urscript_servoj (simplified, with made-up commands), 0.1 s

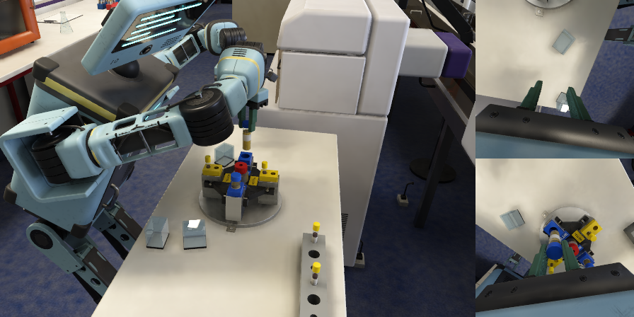R joints 134 -6 -84 80 106 -98 30, 417 114 213, 0 -1 -100, 85 -53 0, 27. L joints 154 77 -102 135 113 -101 -31, 330 327 196, 0 -1 -100, -100 0 0, 48. Torso joints 398. Base. Camera 575 -911 727, -15 84 -52, 98 18 1
right: servoj([2.3359, -0.1037, -1.4586, 1.4016, 1.8416, -1.7023, 0.5299])
right: rq_move(192)
left: servoj([2.6806, 1.3474, -1.7787, 2.3522, 1.9640, -1.7572, -0.5471])
left: rq_move(144)
set_torso([0.398])
set_base([0.000, 0.000, 0.0000])

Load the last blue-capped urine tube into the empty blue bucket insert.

right: servoj([2.3135, -0.1001, -1.4710, 1.4225, 1.8226, -1.6829, 0.5411])
right: rq_move(206)
